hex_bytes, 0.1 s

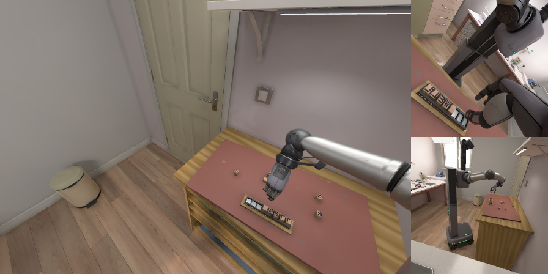R 232 470 254, 1 100 3, -65 3 -76, 14, tips 13 21 104, 13 58 105, 6 36 62, -8 34 55. Base. Head 0 40. Camera 1474, 0 64 76, 100 0 0

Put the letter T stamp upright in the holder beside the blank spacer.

7E17CB80485E7E2919D1A800800800800800800800800800800800800800800800800800
